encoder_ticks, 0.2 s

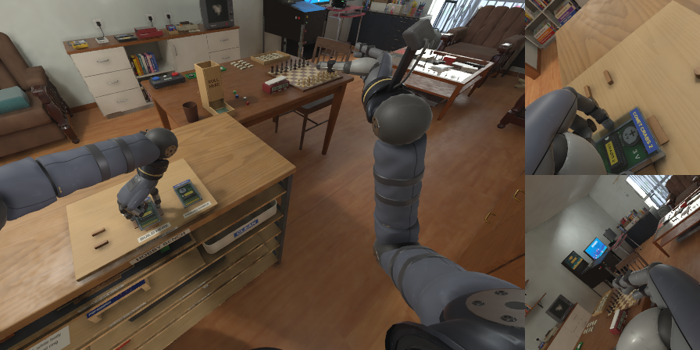R joints 33 26 6 135 1 -79 103, 553 -338 390, 95 32 -2, 32 -94 10, 96, tips 15 -12 123, 21 106 124, 4 106 125, -13 107 122, -28 104 102. L joints 89 16 -105 69 83 -110 161, 576 179 35, 1 0 -100, 34 -94 0, 33, tips 15 -15 124, 15 -83 125, 6 -45 63, -10 -42 56, -22 -42 51. Torso joints 646. Base. Camera 129 -25 531, 68 -22 -70, -30 -95 0
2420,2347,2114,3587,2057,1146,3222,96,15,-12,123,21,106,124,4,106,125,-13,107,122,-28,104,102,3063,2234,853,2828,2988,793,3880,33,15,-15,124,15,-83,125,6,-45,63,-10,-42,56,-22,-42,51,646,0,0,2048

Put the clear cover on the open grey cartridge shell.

2424,2348,2113,3585,2058,1144,3221,96,15,-12,123,21,106,124,4,106,125,-13,107,122,-28,104,102,3079,2229,825,2829,3013,808,3882,18,15,-33,121,16,-65,124,6,-45,63,-10,-42,56,-21,-41,52,643,0,0,2048
